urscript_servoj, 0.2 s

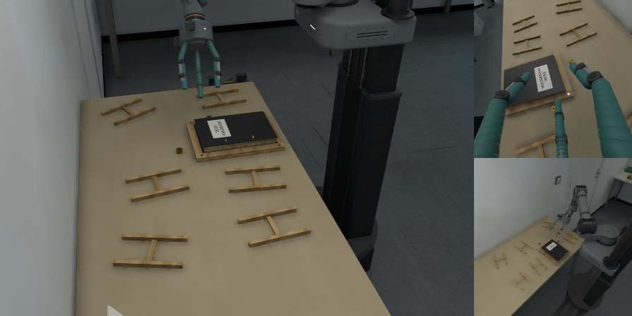R joints -43 85 64 98 24 71 -33, 479 71 132, 8 74 -67, 90 24 37, 94. Torso joints 869. Base. Camera 686 1379 814, -19 -79 -58, -97 24 0
servoj([-0.7490, 1.4855, 1.1226, 1.7059, 0.4263, 1.2319, -0.5710])
rq_move(69)
set_torso([0.869])
set_base([0.000, 0.000, 0.0000])

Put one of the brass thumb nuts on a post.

servoj([-0.7487, 1.4843, 1.1221, 1.7043, 0.4161, 1.2343, -0.5954])
set_base([0.000, 0.000, 0.0001])
